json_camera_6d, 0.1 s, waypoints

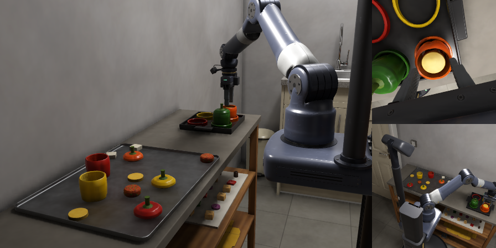R 196 -104 1622, 3 96 28, 38 -27 88, 56. Base. Camera 461, -3 -96 -28
{"arm": {"position": [0.196, -0.104, 1.622], "rotation": [-0.923, -0.080, 0.375, 0.383, -0.265, 0.885], "gripper": 0.056}, "base": [0.000, 0.000, 0.000]}

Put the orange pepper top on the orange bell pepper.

{"arm": {"position": [0.156, -0.128, 1.567], "rotation": [-0.924, -0.081, 0.374, 0.381, -0.274, 0.883], "gripper": 0.032}, "base": [0.000, 0.000, 0.000]}
